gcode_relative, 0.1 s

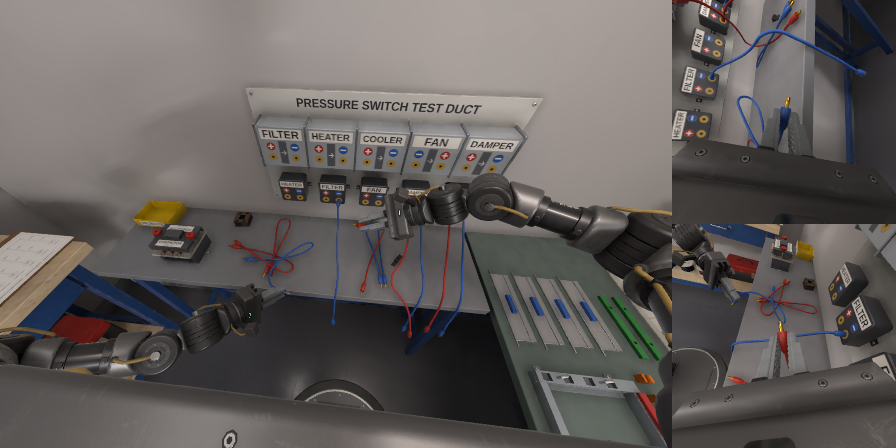R 534 -30 1073, 9 84 -53, 90 16 41, 12. L 395 200 905, 69 -60 -40, -41 12 -90, 12. Base. Head 6 49. Camera 128 7 1532, 66 7 -75, 10 -100 0

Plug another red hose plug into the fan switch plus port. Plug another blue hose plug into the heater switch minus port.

T1 G91 G1 X3.5 Y-1.0 Z17.1 A4.9 B2.1 C-3.6 S0.0
T2 G91 G1 X8.0 Y0.1 Z6.1 A-7.6 B7.1 C2.2 S0.2
